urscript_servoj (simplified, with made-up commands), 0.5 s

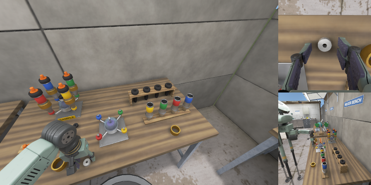R joints -104 87 88 142 91 94 142, 479 166 34, 0 0 -100, 0 100 0, 56. Torso joints 618. Base. Head -17 40. Camera 238 -24 597, 73 -22 -64, -29 -96 0
servoj([-1.8178, 1.5118, 1.5365, 2.4753, 1.5806, 1.6378, 2.4854])
rq_move(136)
set_torso([0.618])
set_base([0.000, 0.000, 0.0000])
set_head([-0.2907, 0.6977])

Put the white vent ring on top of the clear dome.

servoj([-1.8194, 1.4976, 1.5813, 2.4750, 1.6253, 1.6206, 2.4859])
set_base([0.000, 0.000, 0.0001])
